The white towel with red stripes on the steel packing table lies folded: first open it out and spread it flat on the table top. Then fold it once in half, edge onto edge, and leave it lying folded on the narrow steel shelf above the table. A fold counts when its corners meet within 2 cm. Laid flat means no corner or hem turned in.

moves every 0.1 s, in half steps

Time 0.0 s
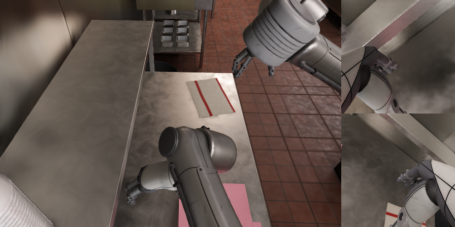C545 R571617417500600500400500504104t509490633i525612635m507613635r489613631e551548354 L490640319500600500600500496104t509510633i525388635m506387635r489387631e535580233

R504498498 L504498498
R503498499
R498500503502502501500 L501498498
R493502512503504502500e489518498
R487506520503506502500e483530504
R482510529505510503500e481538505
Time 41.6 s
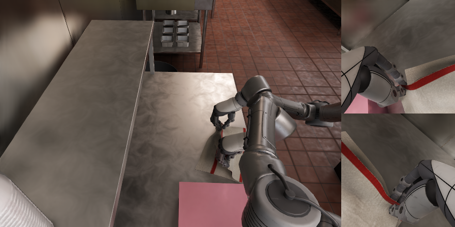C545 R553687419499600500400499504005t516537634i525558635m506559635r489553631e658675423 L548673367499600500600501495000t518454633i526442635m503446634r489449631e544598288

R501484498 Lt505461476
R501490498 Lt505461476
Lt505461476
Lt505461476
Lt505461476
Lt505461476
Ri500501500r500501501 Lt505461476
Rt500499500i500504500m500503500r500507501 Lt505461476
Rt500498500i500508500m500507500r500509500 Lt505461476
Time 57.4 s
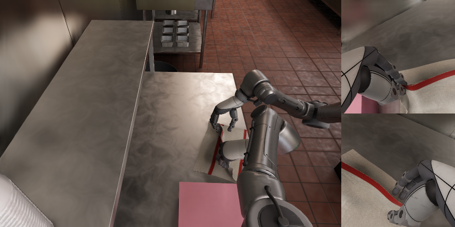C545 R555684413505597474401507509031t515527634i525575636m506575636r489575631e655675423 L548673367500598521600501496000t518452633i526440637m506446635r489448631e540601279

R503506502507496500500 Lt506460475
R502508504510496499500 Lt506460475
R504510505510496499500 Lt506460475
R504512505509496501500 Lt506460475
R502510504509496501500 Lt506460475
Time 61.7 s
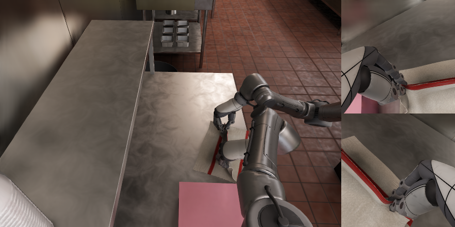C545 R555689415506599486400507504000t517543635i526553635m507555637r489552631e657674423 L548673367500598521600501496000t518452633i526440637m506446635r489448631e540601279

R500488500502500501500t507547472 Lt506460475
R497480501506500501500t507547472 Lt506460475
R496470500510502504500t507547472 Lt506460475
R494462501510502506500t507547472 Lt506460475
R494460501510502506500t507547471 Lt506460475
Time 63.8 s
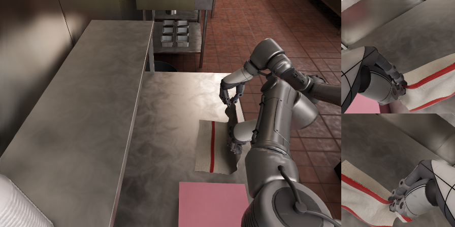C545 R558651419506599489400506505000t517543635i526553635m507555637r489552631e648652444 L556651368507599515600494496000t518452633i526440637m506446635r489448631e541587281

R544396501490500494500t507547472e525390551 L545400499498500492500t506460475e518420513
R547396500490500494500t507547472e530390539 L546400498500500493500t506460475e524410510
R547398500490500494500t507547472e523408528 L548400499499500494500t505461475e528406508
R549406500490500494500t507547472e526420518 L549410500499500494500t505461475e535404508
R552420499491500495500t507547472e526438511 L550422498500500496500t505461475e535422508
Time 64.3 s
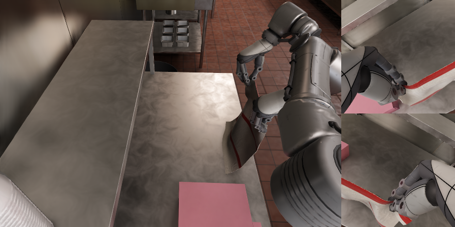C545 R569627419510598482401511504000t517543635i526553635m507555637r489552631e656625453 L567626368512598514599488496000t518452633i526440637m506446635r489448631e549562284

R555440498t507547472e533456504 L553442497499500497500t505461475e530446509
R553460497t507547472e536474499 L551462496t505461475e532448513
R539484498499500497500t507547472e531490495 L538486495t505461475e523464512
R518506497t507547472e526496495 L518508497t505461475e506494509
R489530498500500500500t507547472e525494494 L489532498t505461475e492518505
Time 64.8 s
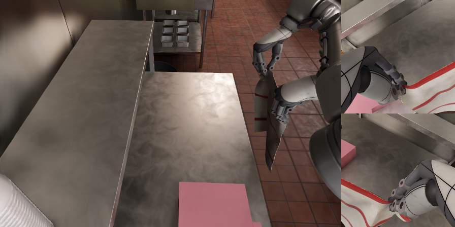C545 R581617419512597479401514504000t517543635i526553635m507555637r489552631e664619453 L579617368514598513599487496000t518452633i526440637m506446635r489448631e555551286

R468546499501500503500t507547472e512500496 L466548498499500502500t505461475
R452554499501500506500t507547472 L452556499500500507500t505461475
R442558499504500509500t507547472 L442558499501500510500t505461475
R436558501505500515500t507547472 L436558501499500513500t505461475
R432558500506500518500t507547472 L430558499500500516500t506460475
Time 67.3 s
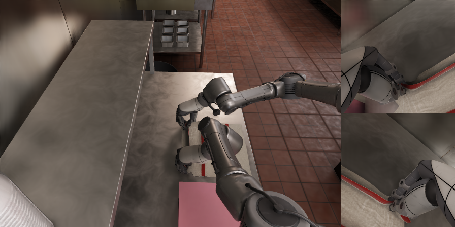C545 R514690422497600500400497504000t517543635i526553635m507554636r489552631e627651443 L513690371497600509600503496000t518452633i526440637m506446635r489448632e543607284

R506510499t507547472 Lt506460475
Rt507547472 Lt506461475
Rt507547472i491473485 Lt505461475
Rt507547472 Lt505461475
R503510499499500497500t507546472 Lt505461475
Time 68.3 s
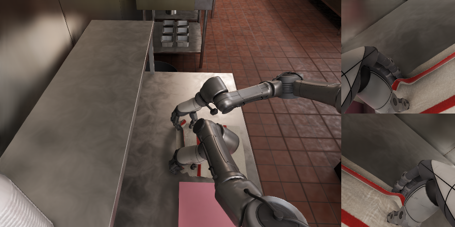C545 R513691422500600500400500504049t513517635i526580636m506584636r489588632e624651443 L511691371500600509600501496048t513482634i525416636m507419635r488412632e543609284

R487508499t497481498i497526496m499522497r500508499 L485506498t498516499i500476497m499475499r500494498
R488506500t500497499i498521496m499514497 L489504498t499508500i500492499m500480499
R489504498t500501501i500508499m500507500r500501500 L489504498t499504500i500503501m500484500
R488502497t501513501i501486502m501494502r500497500 L489504498t500499500i500505502m500493501
R488502497t502528498i501474501m501486501r500494500 L488504497t501487500i500508501m500506502r500502500
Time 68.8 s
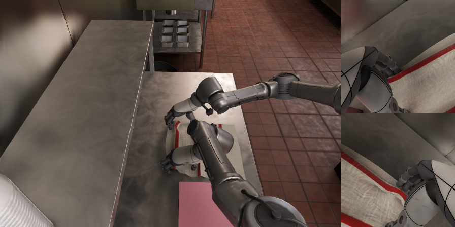C545 R509691422500600500400500504069t512510634i524592634m506597634r489590631e620651442 L508691371500600509600500496077t511494633i525406635m507398633r489408631e543610284

R488504497t503541493i499469498m501482500 L487504499t502472498i499513500m500513501
R487504499t502534492i499476497m500485499r500495500 L487504499t503460493i499520498m500516500
R487504499t500516496i499484498m500488500r500494500 L487504499t503466492i499519497m500515499r500503500
R487502499t498499501i500493500m500491500r500491500 L489504498t500484496i500513498m500513500r500506500
R489502498t497492503i501497501m500495501r500489500 L489502498t498502502i500505500r500509500
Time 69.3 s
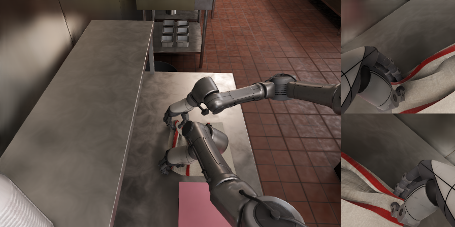C545 R505691422500600500400500504013t517540630i523565633m506574633r489579632e617652441 L503691371500600509600500496014t518454628i524429633m507419633r489414631e543610284

R489502498t497492503r500489500 L489502498t497510505i500500502m500505502r500511500
R488502497t498493503i501501502m500499502r500489500 L489502498t497510504i500498501r500511500
R487502499t498494502i500502502 L487502499t498507503m500501502r500509500
R487504499i500502501m500499501r500495500 L487504499t498505502r500507500
R487506499i500500501m500499501r500496500 L485504498t499504501i501499501
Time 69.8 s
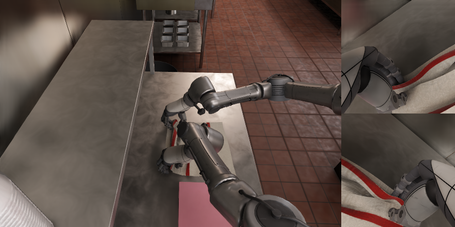C545 R502691422500600500400500504021t515531633i524565635m506571635r489566632e613651440 L500691372500600509600500496023t516465633i524427634m507425634r489428631e544611285

R487506499 L485506498t499503501
R487506499t500499501i501501501 L485506498t499503501
R487504499i501501500r500499500 L488504497
R488500500m500500501r500499500 L488500497r500501500
R491486499t500501500m500499500r500498500 L491486499
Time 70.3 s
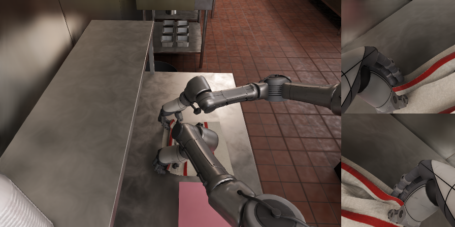C545 R499691423501600500400501504022t515529634i525564635m506570635r489564632e609651439 L497691371501600509600499496028t515469634i525427635m507424635r489429631e544611286

R498468499 L498468499
R518446497 L518448497500500500500t499504500i500499500m500501500r500495500
R539434493501500498500t500501500i500506500m500501500r500508500 L541434495498500499500t499508500i500495500m500498500r500491500
R562430494500500496500t500498500i500510500m500505500r500510500 L564430495496500495500t498511500i500492500m500494500r500488500
R580434495500500493500t499494500i500512500m500508500r500510499 L578432496494500494500t498511500i500489500m500491500r500489500
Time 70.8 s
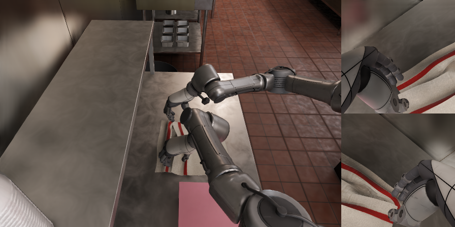C545 R508676422502600500400502504027t515529634i525571635m506572635r489570632e614645444 L506676371503600507600498496041t514478634i525421635m507421635r489420631e542602283

R592444495500500493500t498491500i500512501m500510500r500512500 L591442497494502494500t498511500i500489500m500489500r500489500e497466498
R599454495499500494500t498489500i500511501m500511500r500513500 L599454495495500492500t498511500i500489500m500489500r500490500
R605466494499500494500t498489500i500511500m500511500r500514500 L607468493497500493500
R609474494499500494500t498488500i500511500m500511500r500513500e586472517 L609474494499500494500r500496500
R606480495499500494500t499492500r500509500 L607478493t500501500
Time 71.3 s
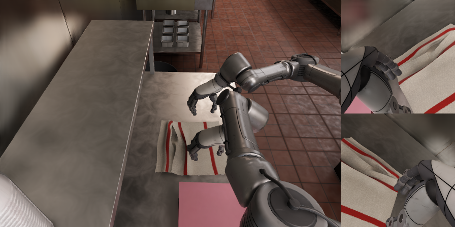C545 R535666421506600500400506504060t512513634i525589636m506589635r489589631e635635452 L533666370507600505600493496066t512490634i525408635m507408635r489408631e541592282

R599482495499500494500 L602482494498500496500
R578486496 L579486497498500496500
R551490496 L551490496
R525496497 L525496497
hold
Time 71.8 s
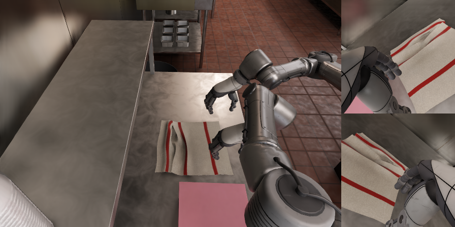C545 R550663420508600499400508504065t512510634i525591636m506591635r489592631e651632452 L548663369508600504600492496066t512490634i525408635m507408635r489408631e543589286

R501498498501500498500
hold
R504498498
hold
R504498498 L504498498
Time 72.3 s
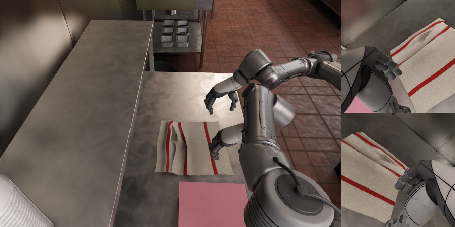C545 R550663420508600500400508504065t512510634i525591636m506591635r489592631e651631452 L548663369509600504600492496066t512490634i525408635m507408635r489408631e543589286

R505498496 L504498498
hold
hold
hold
R487502494499500497500 L500502504502502501500
R469506490499500494500 L495508511
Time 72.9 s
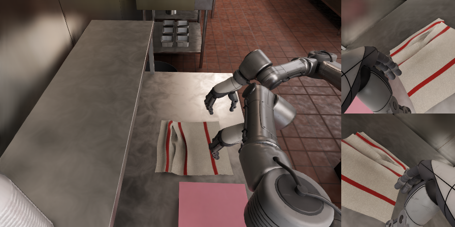C545 R549664420509600499401509504065t512510634i525591636m506591635r489592631e650631452 L548664370508600504600492495066t512490634i525408635m507408635r489408631e543589286

R444512484497500493500 L489518519503504502500
R424516479498500492500e405510498 L485526528508506502500
R412520475496500491500 L482530533510506504500e505536515
R409520472496500491500 L480532532509506505500
R407520471496502491500 L482532533509508505500
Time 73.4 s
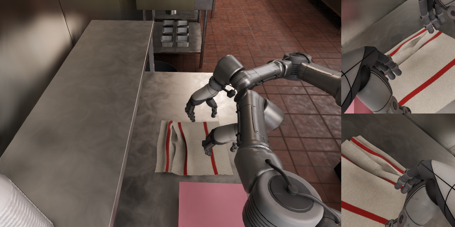C545 R531669415518598497402518504065t512510634i525591636m506591635r489592631e624633451 L544670377507599509599494491066t512490634i525408635m507408635r489408631e545596289

R407520471496502491500 L483530536509508505500
R407522471496500491500 L483530536509506505500
R409522472496500491500 L482530533509506505500
R417524475497500493500 L484532530509506505500
R432526477499500494500 L487532525507504504500
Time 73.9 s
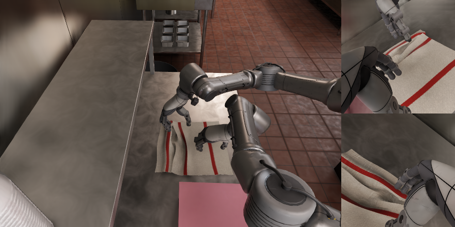C545 R504676408529595492404529504065t512510634i525591636m506591635r489592631e596639440 L538680388503599515599499484066t512490634i525408635m507408635r489408631e548603294

R458530484499500497500 L495530516505504503500
R482534491 L499530506
R496536495 L502530501
R501536498 L503528499
R503530499 L502524497
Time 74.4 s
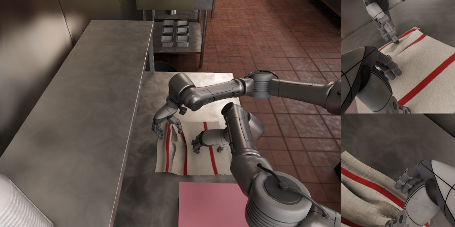C545 R498684406531595492405531504065t512510634i525591636m506591635r489592631e591643435 L537688391503598517598501482066t512490634i525408635m507408635r489408631e550609296

R501522498 L502518497
R502512497 L509508496
R504506498 L518508497500502500500
Rm500502501 L526508500500504500500m499501501
R503506499499500497500i500502500 L532508501500506500500m499502501
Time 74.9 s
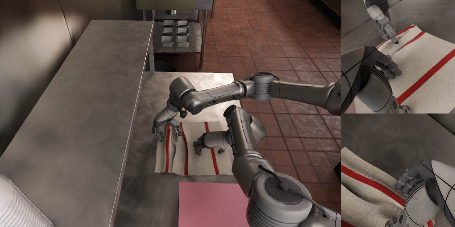C545 R498688406529595492405530504064t512510634i525590636m506590635r489592631e591645434 L539691391502598517598501481064t512488634i525408635m507406635r489408631e550610297

Rm500503501 L535508500t500503500m499503501e504526498
L536508499501504498500e501536491
Ri500503500m501504501 L536508499501506498500t499504500m500504501e502526497
L536508499m500505501e503514499
Ri500504500m501505501 L538508500499506497500m500506501
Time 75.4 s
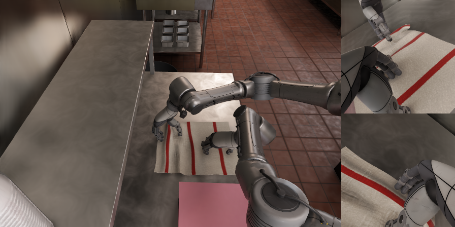C545 R498688406529595492405530504064t512510634i525590635m507590635r489592631e591645434 L547691391502598518597502477067t512490634i525408635m506405635r489408631e550613296

L538508500499506497500
Rm500506501 L531508500499504497500
Ri500504500 L526508500499504497500m500506501
Rm500506501 L519508500m500506501
Ri500504500
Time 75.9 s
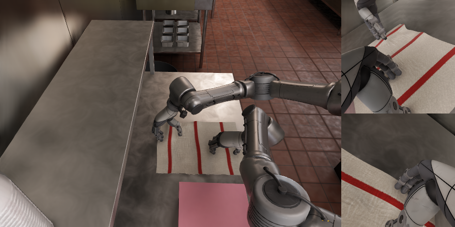C545 R498688406529595492405530504064t512510634i525591635m507590635r489592631e591645434 L553691391503599517596502473067t512491634i525408635m507407636r489408631e551613297

Rm500506501 L506508499m499507500
R503504499i500504500 L503508499
R503502499m500507502 L501504498t500501500
R503496499 L499500497
R504488500 L499490497
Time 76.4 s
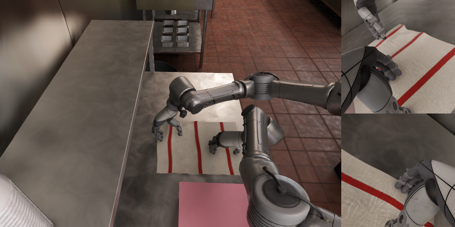C545 R498688406530595492405530504066t512510634i525593635m507592635r489592631e591644434 L553691391503599517596502473066t512491634i525408635m506410635r489408631e551613297

R506478501i500499500 L500476493501500498500t500499500m500502501
R511460505i500497500m500503500 L494460487m500497500
R516448508m500497499 L491450480m501495500e484462483
R531450514501500503500m500495499 L485450474497496501500t500499500
R546456524502500508500m500495499 L478456470494492501500
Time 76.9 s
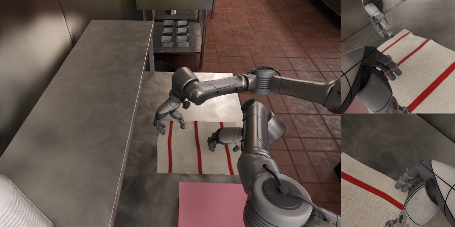C545 R501678409529595492405530504067t512510634i525592635m507595636r489592631e594640438 L550681387503599517597501474066t512491634i525408635m507409636r489408631e547605293

R566472534503500514500 L471466466491490499500
R581484540505500519500 L463476461488486500500
R591488544505500522500 L461480457487484502500
R594490546505500522500 L462482455487484502500
R591492544505498519500 L463484456487484502500
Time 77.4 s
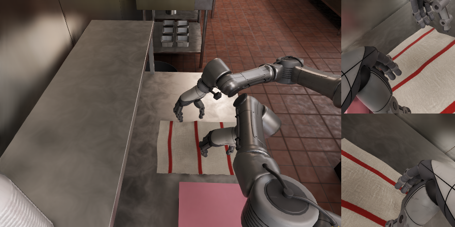C545 R522673420511599497401511505066t512510634i525592635m507592635r489592631e624635450 L540674377501600507599500486066t512490634i525408635m507409636r489408631e544598288

R582492538506498518500e615492512 L466484460487484502500
R562494529504500512500e587496504 L473488472492488502500
R542498519502500508500e557500499 L484494481494494501500
R520500510 L491496488
hold
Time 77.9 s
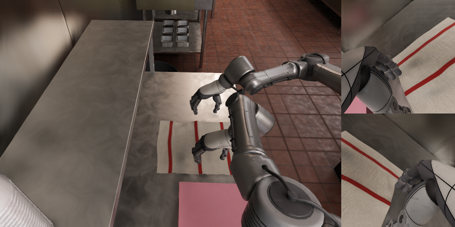C545 R536672427499600500400500504066t512510634i525592635m507592635r489592631e645634452 L533672370500600500600500495066t512490634i525408635m507409636r489408631e543596286

R503498499 L501498498500498500500
hold
hold
R497510498t500501500i500498500m500498500r500498500 L499510497t500498500i500502500m500502500r500502500
R488526497502498501500t501505500i500495500m500495500r500495500 L495526497t501495500i500506500m500505500r500505500
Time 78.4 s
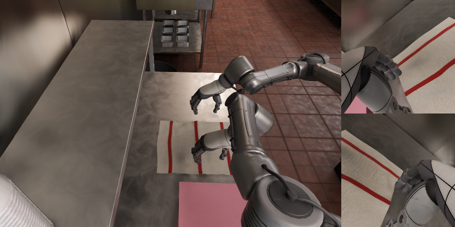C545 R535673428500600500400500504065t512510634i525592635m507592635r489592631e645634452 L533673370500600500600500496065t512490634i525409635m507409636r489408631e543596287

R479544496502496501500t501508500i500492500m500491500r500492500 L488546497500496500500t501492500i500509500m500509500r500508500
R475558494499496502500t502510500i500495500m500495500r500495500 L483560497501494503500t501495500i500505500m500505500r500505500
R477560495499496502500t501504500i500495500m500495500r500495500 L487562499501496503500t501496500i500505500m500506500r500505500
R483552497501496503500t501503500i500496500m500496500r500496500 L490552496t501497500i500503500r500504500
R492538498t500502500i500497500m500498500 L498538496500498500500t501496500i500503500e507542504
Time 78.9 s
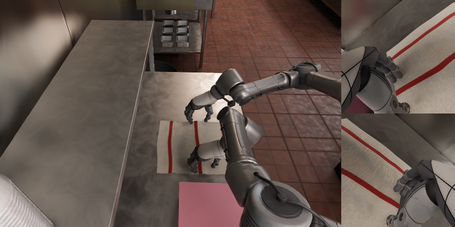C545 R529688427499600500400499500047t513519634i525583635m507583636r489583631e641643448 L529688370499600500600501499048t513483634i525418635m507418636r489417631e545605289

R499526497t501515498i499491499m500495499 L501526498t500499500i500501500e506542501
R502514497t500501500i500499500m500499500 L501516498t500494499i500504499m500502499e504532500
R502510497500500500500 L502510497t500499500i500501500m500500499e503526499
Rt499493501 Lt500498500i500501500m500501500r500503500
Rt499493501m500501500 Lt500494499i500503500m500502500r500506500
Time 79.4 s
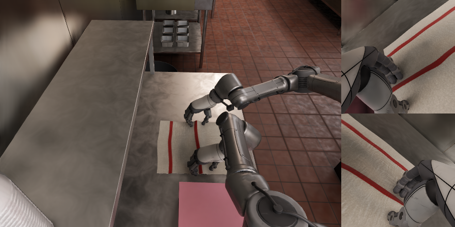C545 R529691427499600500400499500038t514525633i525579635m507580635r489581631e640646447 L529691370499600500600501500043t514479634i525420635m507420635r489419631e545612288

Rt499493501 L501510498t500489499i499506500m500503500r500506500
Rt499492501i501502500m500502500 L501510498500500500500t500491499i499505500
Lt500496500m500502500r500503500
Rt499495501i501500500m500500501r500499500 Lt499498500i500504500m500502500r500504500
Rt500502501i500496501m500496501r500495500 Lt501485496i499511498m500506499
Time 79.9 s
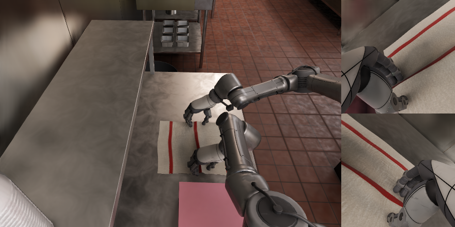C545 R528691427499600500400499500042t514523634i525580635m507581635r489581631e640646447 L529691370498600500600502500030t515471633i524424635m507424634r489426631e545612288

Ri500496500 Lt503470489i499519495m500511497r500503500
Rt501503500i499495500m500495500r500495500 Lt504462483i498524492m499513496r500503500
Rt501505500i500493500m500494500r500495500 Lt503472486i499518493m499511497r500504500
Ri500495500m500494500r500495500 Lt501478489i498516495m500508499r500505500
Ri500495500m500495500r500495500 Lt501478488i498518494m500507499r500505500
